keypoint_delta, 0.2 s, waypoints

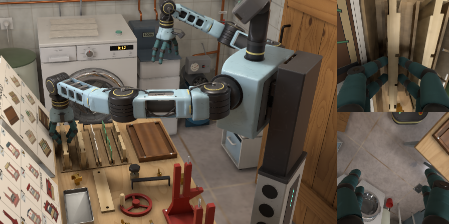R 15 727 1840, 0 100 0, -54 0 -84, 112, tips 19 -66 131, 19 66 131, -19 66 131, -19 -66 131. L -351 891 1404, 1 100 1, 96 -1 27, 16, tips 19 16 131, 19 -16 131, -19 -16 132, -19 17 131. Base. Camera 955, 2 48 88, 100 -4 0

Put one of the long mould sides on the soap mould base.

R500500500500500500500500500 L500501500484500496515499505t500496498i500507497m500507497r500494498 B500500500
